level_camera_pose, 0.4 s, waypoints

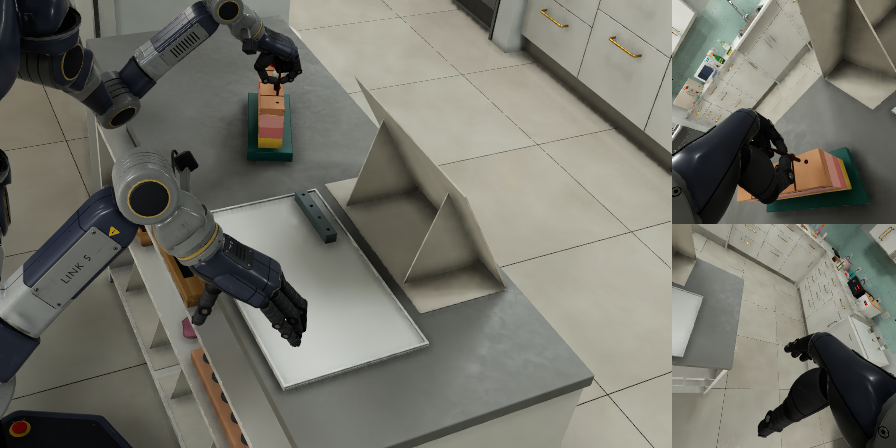R -35 789 780, 0 100 0, 100 0 0, 96, tips 15 -12 123, 21 106 124, 4 106 125, -13 107 122, -28 104 102. L -30 980 1681, 3 99 13, -95 7 -31, 0, tips 17 -36 107, 19 -53 108, 7 -43 70, -10 -41 62, -21 -39 56. Base. Camera 1151, 6 63 78, 100 -9 0
R491697445500600500600500500096t500500500i500500500m500500500r500500500l500500500 L492745670503599513405507469000t500500500i500500500m500500500r500500500l500500500 B500500500

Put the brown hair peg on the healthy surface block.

L493746670503599513405507469000t501497498i500502499m500500501l501500500
